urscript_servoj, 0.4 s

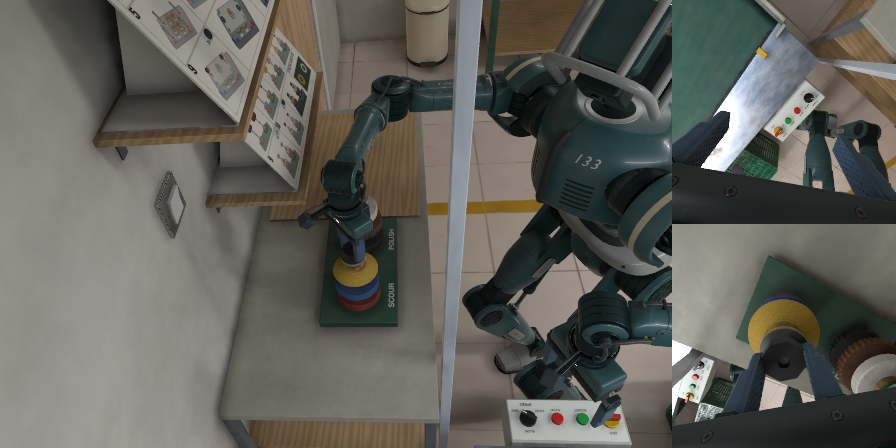R joints 99 19 -89 69 -84 97 38, 550 -91 995, 0 0 -100, 23 -97 0, 40. L joints -14 109 24 120 110 -89 36, 349 361 1012, 0 0 -100, 0 -100 0, 110. Torso joints 346. Base. Camera 768 636 1906, -17 -65 -74, -92 38 -12
servoj([1.7227, 0.3262, -1.5533, 1.2039, -1.4578, 1.6856, 0.6582]) # right
rq_move(162) # right
servoj([-0.2492, 1.8968, 0.4193, 2.0893, 1.9205, -1.5459, 0.6236]) # left
rq_move(0) # left
set_torso([0.346])
set_base([0.000, 0.000, 0.0000])

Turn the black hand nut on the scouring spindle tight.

servoj([1.7297, 0.3251, -1.5629, 1.1986, -1.4489, 1.6807, 1.1246]) # right
rq_move(254) # right
servoj([-0.2501, 1.8972, 0.4194, 2.0890, 1.9205, -1.5452, 0.6235]) # left
